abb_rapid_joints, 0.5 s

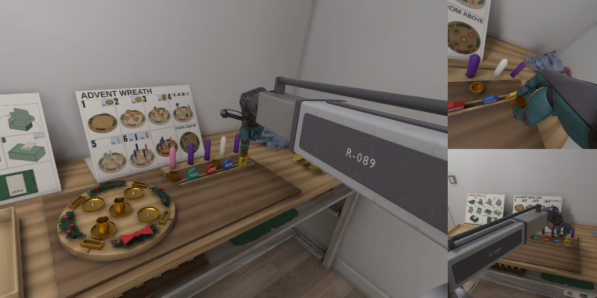R joints 17 83 156 -20 -50 33, 745 -252 116, 0 -1 -100, 74 -67 1, 23, tips 16 28 122, 24 66 123, 7 67 123, -8 29 65, -17 31 57. Torso joints 693. Base. Camera 126 279 493, 73 -53 -43, -54 -84 10
MoveAbsJ [17.2,82.9,156.1,-19.8,-50.0,33.3], vmax, fine, tool0;
g_MoveTo 23.0;
Set_thumb [15.6,28.4,121.7];
Set_index [23.9,65.6,123.2];
Set_middle [6.7,67.2,122.7];
Set_ring [-7.8,28.6,65.2];
Set_little [-17.0,31.1,57.1];
Set_torso [693.5];
Set_base [0.0,0.0,0.0];

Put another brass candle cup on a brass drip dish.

MoveAbsJ [13.2,82.6,124.7,15.4,-47.9,-25.7], vmax, fine, tool0;
g_MoveTo 7.6;
Set_thumb [17.1,39.5,118.2];
Set_index [22.9,58.8,121.6];
Set_middle [5.6,62.2,120.6];
Set_ring [-7.9,28.6,63.1];
Set_little [-15.9,31.0,57.2];
Set_base [-0.1,0.2,0.0];
